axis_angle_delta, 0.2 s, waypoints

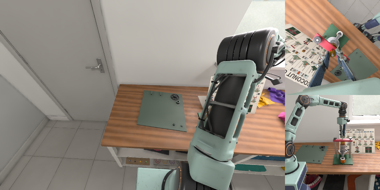R 473 -379 275, 0 0 -100, -79 61 0, 26. Base. Camera 1 139 738, 70 4 -71, 6 -100 0

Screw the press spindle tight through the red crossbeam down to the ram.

position: 0.0 0.0 0.2; rotation: 0.00 0.00 -1.00 60.8; gripper: 1.6
base: 0.0 0.0 0.0
